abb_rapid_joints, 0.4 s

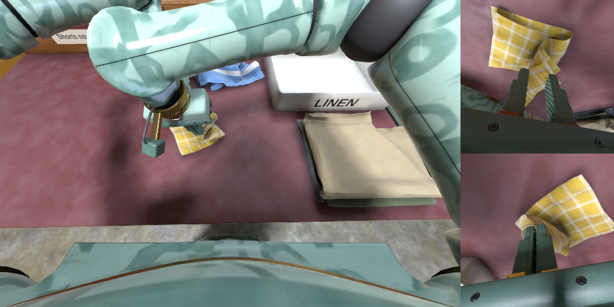R joints 117 -7 -93 98 129 -118 143, 425 79 100, 24 -15 -96, 1 99 -15, 2. L joints 113 28 -100 72 163 -113 -65, 553 132 105, -38 -27 -88, 58 -82 0, 22. Torso joints 192. Base. Head 0 62. Camera 199 0 405, 47 0 -88, 0 -100 0
T_ROB_R: MoveAbsJ [116.6,-6.9,-93.4,97.9,128.7,-117.6,143.2], vmax, fine, tool0;
T_ROB_R: g_MoveTo 1.7;
T_ROB_L: MoveAbsJ [113.3,28.0,-99.8,71.9,162.7,-112.8,-65.1], vmax, fine, tool0;
T_ROB_L: g_MoveTo 22.0;
Set_torso [192.2];
Set_base [0.0,0.0,0.0];
Set_head [0.0,62.1];

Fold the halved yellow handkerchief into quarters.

T_ROB_R: MoveAbsJ [119.8,3.6,-89.0,108.7,131.5,-117.3,144.1], vmax, fine, tool0;
T_ROB_R: g_MoveTo 2.3;
T_ROB_L: MoveAbsJ [113.4,28.0,-99.8,72.0,162.8,-112.8,-64.9], vmax, fine, tool0;
